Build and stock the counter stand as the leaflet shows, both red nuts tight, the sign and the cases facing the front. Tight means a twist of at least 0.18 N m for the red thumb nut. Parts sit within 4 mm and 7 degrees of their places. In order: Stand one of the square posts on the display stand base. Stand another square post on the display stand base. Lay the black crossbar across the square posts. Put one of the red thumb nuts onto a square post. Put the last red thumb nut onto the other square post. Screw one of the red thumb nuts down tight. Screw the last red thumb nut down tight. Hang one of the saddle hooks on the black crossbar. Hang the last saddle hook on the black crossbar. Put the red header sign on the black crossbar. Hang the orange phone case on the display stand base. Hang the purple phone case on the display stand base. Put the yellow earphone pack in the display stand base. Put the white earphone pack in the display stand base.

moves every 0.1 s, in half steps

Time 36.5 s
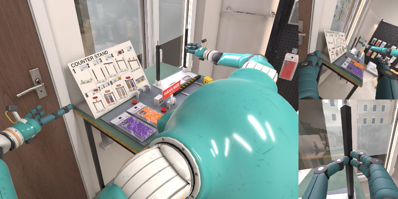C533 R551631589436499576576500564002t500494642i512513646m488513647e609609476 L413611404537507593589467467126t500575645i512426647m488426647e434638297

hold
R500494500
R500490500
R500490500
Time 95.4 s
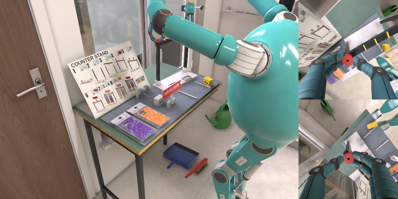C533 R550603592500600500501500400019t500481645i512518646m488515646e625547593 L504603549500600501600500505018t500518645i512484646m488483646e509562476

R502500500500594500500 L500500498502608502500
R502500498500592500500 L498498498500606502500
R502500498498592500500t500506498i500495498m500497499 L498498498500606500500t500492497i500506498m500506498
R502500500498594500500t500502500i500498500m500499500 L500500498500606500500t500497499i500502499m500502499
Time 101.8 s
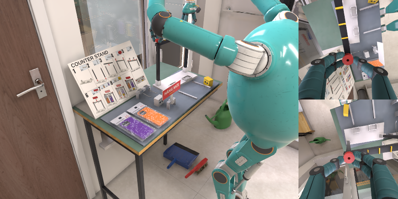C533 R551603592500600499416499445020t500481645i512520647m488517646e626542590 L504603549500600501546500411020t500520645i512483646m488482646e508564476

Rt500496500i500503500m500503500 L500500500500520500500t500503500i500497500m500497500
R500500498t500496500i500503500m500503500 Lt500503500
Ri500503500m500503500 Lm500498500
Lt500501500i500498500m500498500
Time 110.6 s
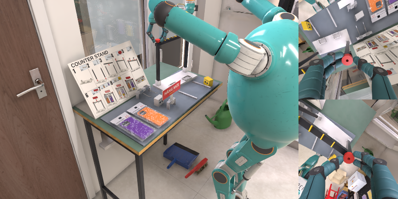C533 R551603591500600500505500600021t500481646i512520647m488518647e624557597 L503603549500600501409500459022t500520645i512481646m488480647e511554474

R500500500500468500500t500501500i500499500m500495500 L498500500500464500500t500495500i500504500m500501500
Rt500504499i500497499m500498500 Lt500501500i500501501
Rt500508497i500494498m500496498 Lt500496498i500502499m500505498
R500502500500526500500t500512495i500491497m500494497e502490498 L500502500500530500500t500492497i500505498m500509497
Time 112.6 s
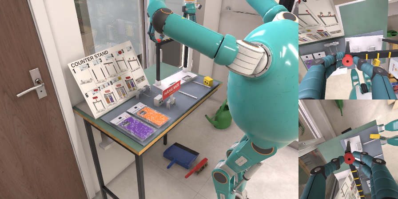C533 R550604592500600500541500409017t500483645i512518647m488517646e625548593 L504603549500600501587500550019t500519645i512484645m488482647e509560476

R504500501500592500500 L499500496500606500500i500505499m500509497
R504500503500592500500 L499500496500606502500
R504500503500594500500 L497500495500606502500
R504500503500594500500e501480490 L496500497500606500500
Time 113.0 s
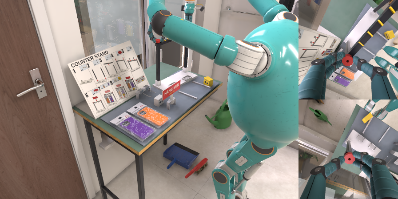C533 R550604592500600500482500402017t500484645i512518647m488517646e626546593 L504603549500600501598501483018t500519645i512484646m488482646e508562476

R504500501500594500500t500511496i500490497m500491497 L496500497500606500500m500508497
R504500501500594498500t500505499i500495499m500495499 L497500495500606502500t500494498i500502499m500504499
R502500500498592498500t500499500i500499500m500499500 L497500495500606502500t500501500i500500499m500501500
R502500500500568500500t500498500i500501500m500501500 L496500497500578502500t500502500i500499500m500499500
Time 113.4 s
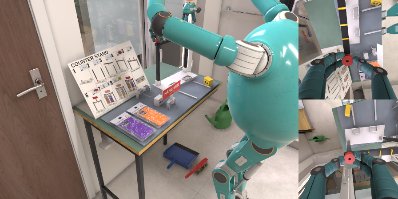C533 R551604592500600499423500437019t500483646i512519647m488518647e626543591 L504603549500600501556501417020t500519645i512483646m488481647e508563476

R502500500500532500500t500497500i500502500m500503500 L496500499500536500500t500503500i500498500m500498500
Rt500496500i500504500m500504500 Lt500503500i500498500m500497500
Li500498500
Ri500503499m500502499 Lt500501500
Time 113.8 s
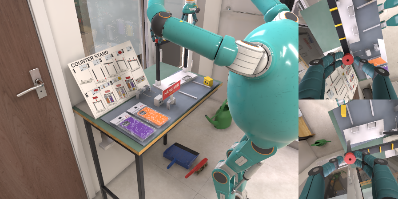C533 R551604592500600499414500448027t500479646i512523647m488522647e626542590 L504603548500600501542501409026t500523645i512480646m488479647e508564476

R500500500500490500500i500501499 L500500500500490500500
R500500500500456500500t500499500i500499500m500500499 L502500500500452500500
R500500502500424500500t500498500i500499500m500500501 L502500500500412500500i500499500
R498500502502410500500m500500501 L502500500500396500500i500498500m500499500
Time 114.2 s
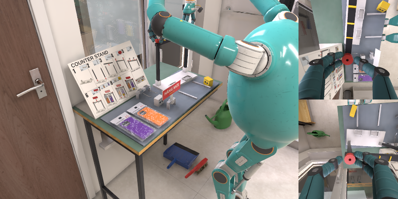C533 R551604592500600500440500420029t500477646i512523647m488523646e626544591 L504603548500600501577501437027t500523645i512480646m488478647e508563476

R498500502502408502500 L502500502500394498500t500501500
R500500500500408500500 L502500502500394498500
R500500500500406500500e497508504 L502500502500394500500
R498500500500406500500 L500498502500394500500
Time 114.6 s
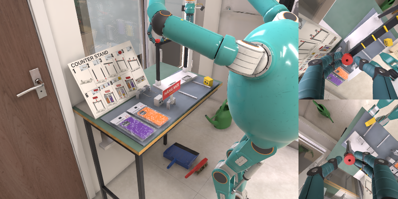C533 R551604592500600500506500400029t500476646i512523647m488523647e626547593 L504603549499600501599501511029t500524645i512478646m488477647e508562476

R498500500500408500500 L500498502500394498500
R498502500500408500500 L500502502500394498500
R498500500500408500500 L498500502500394500500e502486498
R498500500500406500500 L498500500500392500500
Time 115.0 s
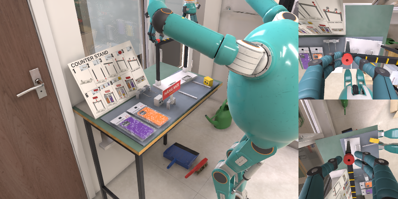C533 R550604592500600500569500427029t500476646i512523647m488523647e625549594 L504603549499600501562500579029t500524645i512478646m488477647e509560476

R500500500502406500500 L498500500500394498500
R498498498502406502500e502504502 L498500500500394498500
R500500498500408500500 L498500500500394500500
R500500500500408500500 L500500500500394500500
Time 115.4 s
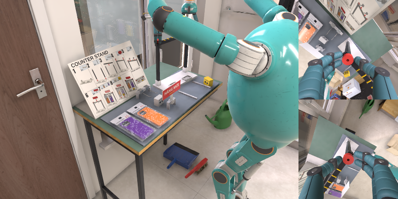C533 R550603592500600500598501480029t500476646i512523647m488523647e625551595 L503603549499600501497499600029t500524645i512478646m488477647e509558475

R500502500500408500500 L500500500498394498500
R500500498500406500500 L498498500500394498500
R500500498500406500500 L498500500500394500500
R500500498500408500500 L498502498500394500500
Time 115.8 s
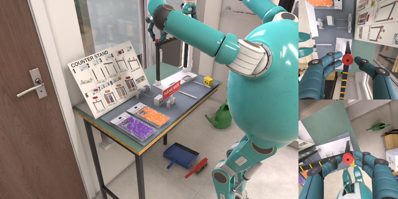C533 R550604592500600500587500549029t500476646i512523647m488523647e625555596 L503603549500600501426499567029t500524645i512478646m488477647e510557475

R500500498500408500500e502504502 L500500498500394498500
R502500498500408500500 L500500498500394498500
R502500500500406500500t500505500i500495500m500494500 L500500498498394498500t500495500i500504500m500506499
R502500500500406500500 L498498498500394500500
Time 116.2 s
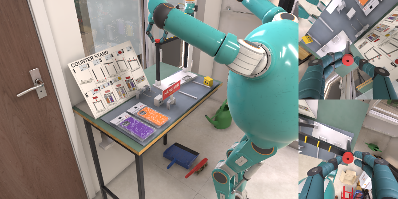C533 R551604591500600500528500596026t500478646i512521647m488521647e625556597 L503603549500600500401500485025t500522645i512479646m488479647e510555475

R502500500500416500500t500505500i500495500m500494500 L500500500500404500500m500506500
R502500500500450500500t500500499i500495500m500494500 L500500498500442498500i500504500m500499500
Rt500504499i500498499m500498499 Lt500501500i500504500m500499500
R500500500500498500500t500508497i500496498m500496498 L498500500t500496499i500502500m500504499
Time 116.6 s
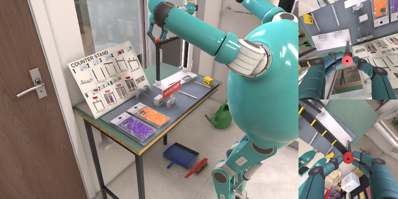C533 R551604591500600500497500600020t500479646i512518647m488516647e624558597 L503603548500600501413501451022t500520646i512482647m488480647e510554474

R500500500500508500500t500512496i500494497m500495497 L500500500500510500500t500492497i500504498m500508497
R500500500500542500500m500494498 L500500502500548502500t500493498m500507498
R498500500500576500500t500511497i500493498m500493498 L498500502500586502500t500493498i500505498m500507498e501502504
R498500500500592500500 L500500502500604502500t500492497i500505498m500507498
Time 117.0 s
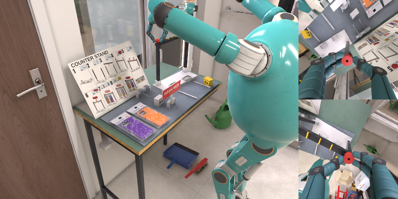C533 R551604591500600500526500596018t500482645i512517646m488516646e624557597 L503603549500600500401500483019t500518645i512483646m488481646e510555475

R498500502500594500500e503484494 L500500502500606500500i500506498
R500500502500592500500t500510496i500492497 L502500502500606500500t500491497m500508498
R500500502500594500500 L502500502500606502500i500507498m500509497
R500500502500594500500 L502500500500606502500
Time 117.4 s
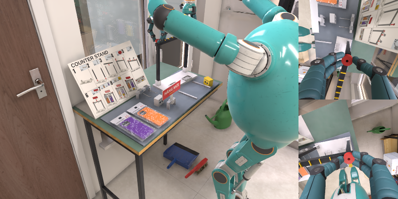C533 R550604592500600500587500549018t500482645i512517646m488516646e625554596 L503603549500600500425500566018t500518645i512483646m488482646e510557475

R500500502500592500500m500492497 L502500500500606500500t500491496
R500500502500592500500t500511496i500492498 L502500500500606500500t500490496m500509497
R502500502500594500500 L502500500500608502500
R502500502500594500500e503484494 L502500500502608502500
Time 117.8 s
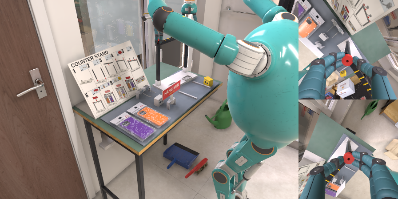C533 R550604592499600500598501482017t500482645i512517646m488516646e625553595 L504603549499600500495500600018t500518645i512484646m488482646e509559476

R502500502500594500500 L500500498500606500500
R502500502500594500500 L500498498500606500500
R502500502500592500500 L500498498500606502500
R502500502498592500500 L500500498500606502500
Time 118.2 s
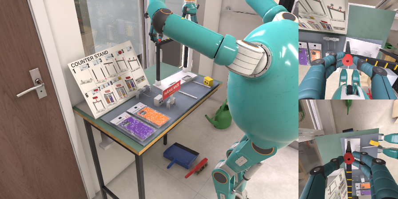C533 R550604592499600500564501423017t500482645i512517646m488516646e625550594 L504603549499600500568500573018t500518645i512484646m488482646e509561476

R504500503498594500500 L501500496500606500500
R504500503500594498500e501482492 L499498496500606500500e499500496
R504500503500594498500 L496498497502606502500
R504500501500592500500 L496498497502606502500
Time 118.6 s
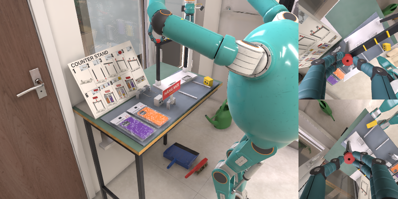C533 R550604592500600500499500400017t500483645i512518647m488516646e625547593 L504603549499600501600500502018t500518645i512484646m488483646e508562476

R504500501500592500500 L499500496500606500500
R504500503500594500500 L499500496500606502500
R504500501500594498500t500507497i500493498m500494498 L496500497500606502500t500492497i500504499m500505498
R504500501500594498500t500502499i500498499m500498499 L496498497500606502500t500498500i500501500m500502500
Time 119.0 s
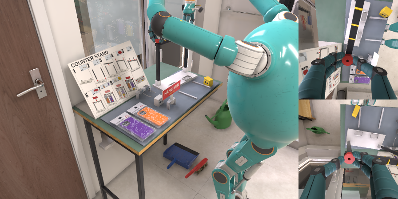C533 R551604592500600500435500424018t500483645i512518647m488517646e626544592 L504603549500600501572501430018t500518645i512484646m488482646e508563475

R502500500500584500500t500499500i500501500m500501500 L496498497500596500500t500501500i500499500m500499500
R502500500500550500500t500497500i500502500m500502500e501486492 L498500498500558500500t500503500i500498500m500498500
Rt500496500i500503500m500503500 Lt500504500i500498500m500496500
R500500500500502500500t500496500i500504500m500503500 L500500500i500499499
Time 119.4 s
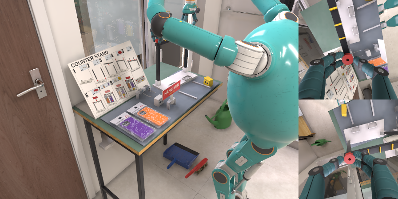C533 R551604592500600500415500448023t500480645i512520647m488520647e626542590 L504603548500600501543501410023t500521645i512481646m488481646e507564475

Lt500501500i500499499
R498500500500492500500 L500500500500494500500
R498500500500456500500 L500500500500458500500
R498500500500418500500i500499500 L500500500500418500500t500501500i500499501
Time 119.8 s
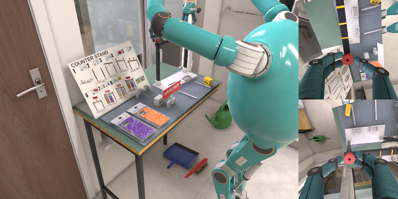C533 R551604592500600500428500430028t500477645i512523647m488522647e626543591 L504603548500600501561501421026t500522645i512480646m488478646e507564475

R500500502500402500500t500499500i500499500m500501500 L502498502500400500500
R500500502500398500500 L502498502500396498500i500499500
R498500500500398500500 L502500502500396498500i500499500
R498500500500398500500 L500500500500398498500m500499500
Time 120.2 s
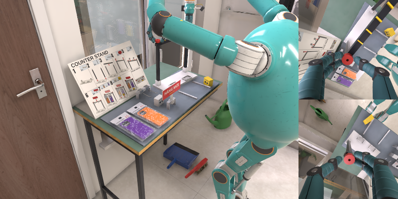C533 R551604592500600500496500400029t500477645i512522647m488522647e625547593 L504603549500600501599500487027t500523645i512479646m488478646e508563476

R498500500500396500500 L500500502500398500500i500499500
R498500500500396502500e499508504 L500500502500396500500e506486501
R498500500500396502500 L502500502500396498500i500499500
R500498498502396500500 L500498502500396498500
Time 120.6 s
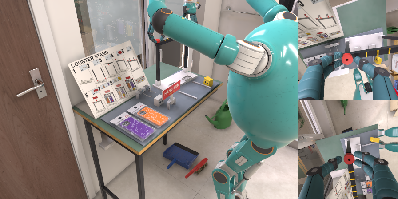C533 R550603592499600500568500427029t500477645i512522647m488523647e625549594 L504603549500600501580500560028t500523645i512478646m488478647e509560475

R500504498502396500500 L498504500498396498500
R498500500500398500500 L498500502500398500500
R500500500500398500500 L498498502500398500500
R500500498500404500500 L498498500500404500500
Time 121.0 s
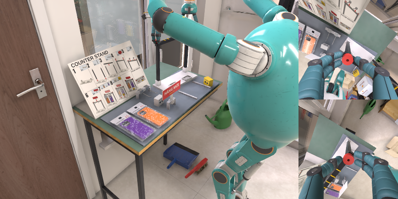C533 R550604592500600500600500494029t500477645i512522647m488523647e625553595 L504603549499600500516500599028t500523645i512478646m488477647e509559476

R500500498500438500500 L500500500500438500500
L500500500
hold
hold
R498500500t500501500i500498500m500498500 Lt500498500m500501500
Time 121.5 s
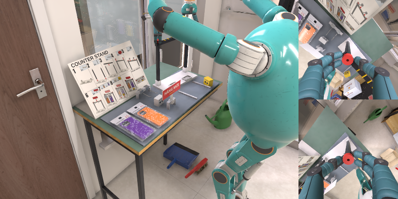C533 R550604592500600500599500512029t500477645i512522647m488523647e625554596 L504603549499600500498500600028t500523645i512478646m488477647e509559476

R496498499t500506499i500495499m500495499 L502500498t500494498i500504499m500505499
Rt500505500i500495500m500495500 Lt500495500i500504500m500505500
Ri500495500m500495500 Lt500496500
Rt500499500i500496500m500501500 Lt500502501i500498501m500504501
Rt500501500i500499500m500498500 Lm500505500
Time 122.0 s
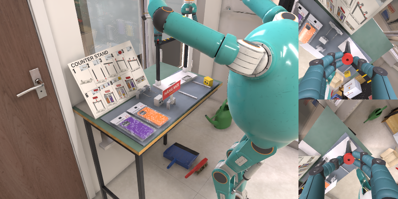C533 R550604592500600500599500512021t500480645i512517647m488519647e624554595 L504603549499600501498499600021t500519645i512480646m488482647e509559475

Rt500510496i500493497m500492497 Lt500497499i500503499m500502499
Rt500519493i500488495m500485495 Lt500487495i500510497m500508496
Rt500517493m500487495 Lt500485495i500511497
Lt500489496i500508498m500508497
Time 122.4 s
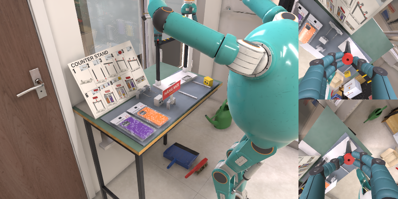C533 R550604592500600500599500512018t500482645i512516646m488518646e624554595 L504603549499600500498500600018t500518645i512481646m488484646e509559475

Rt500515494m500487495 Lt500487495i500510497m500509497
Lt500485494i500512496m500511496
hold
Lm500511496
R500500500500504500500 L500500500500504500500i500512496
R500500500500534500500e503490496 L500500500500534500500
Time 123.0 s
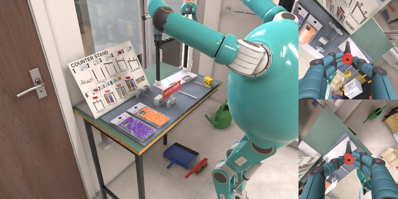C533 R550604592500600500600500508018t500482645i512516646m488518646e624554595 L504603549499600500503500600017t500518645i512481646m488485646e509559476

R500500500500564500500 L500500500500564500500
R500500502500578500500 L502500500500578500500t500484493i500514495m500512495
R500500502500582500500 L502500500500582500500t500483493m500512496
R500500502500582500500 L502500500500582500500
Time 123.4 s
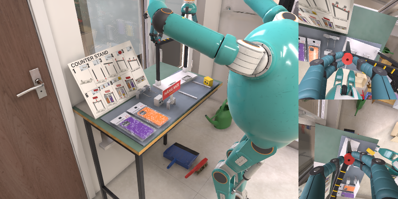C533 R550604592500600500587500451018t500482645i512516646m488518646e624551594 L504603549499600500558500582017t500517645i512481646m488485646e509560476

R500500500500582500500 L502500498500582500500i500515495
R500500500500582500500 L502500498500582500500t500482492m500513495
R500500500500582500500t500516493i500489496m500486495e503486494 L500500498500582500500i500516494
R500500500500582500500t500518492i500487495m500484494 L502500500502582500500m500514495
